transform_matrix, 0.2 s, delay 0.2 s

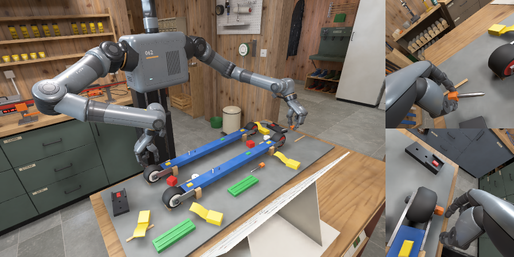R 283 -206 60, 1 26 -97, -32 -91 -25, 18, tips 17 22 124, 26 70 125, 6 44 75, -13 40 66. L 514 510 67, -3 -9 -100, -100 2 3, 4, tips 15 -31 123, 25 -59 125, 6 -44 68, -13 -40 61. Base. Camera 1001 -462 576, -74 50 -45, 59 81 -6
right matrix: 0.948 -0.319 0.009 0.283 -0.311 -0.915 0.258 -0.206 -0.074 -0.247 -0.966 0.060; gripper: 0.018; thumb: 0.017 0.022 0.124; index: 0.026 0.070 0.125; middle: 0.006 0.044 0.075; ring: -0.013 0.040 0.066
left matrix: -0.018 -0.999 -0.027 0.514 -0.996 0.020 -0.086 0.510 0.086 0.025 -0.996 0.067; gripper: 0.004; thumb: 0.015 -0.031 0.123; index: 0.025 -0.059 0.125; middle: 0.006 -0.044 0.068; ring: -0.013 -0.040 0.061
base: 0.000 0.000 0.000

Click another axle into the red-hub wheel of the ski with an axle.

right matrix: 0.947 -0.320 0.011 0.283 -0.312 -0.915 0.257 -0.206 -0.073 -0.247 -0.966 0.060; thumb: 0.016 0.022 0.124; index: 0.025 0.070 0.125
left matrix: 0.315 -0.949 0.004 0.466 -0.943 -0.313 -0.115 0.484 0.111 0.033 -0.993 0.109; gripper: 0.000; thumb: 0.019 -0.047 0.118; index: 0.024 -0.043 0.118; middle: 0.006 -0.044 0.065; ring: -0.013 -0.041 0.058
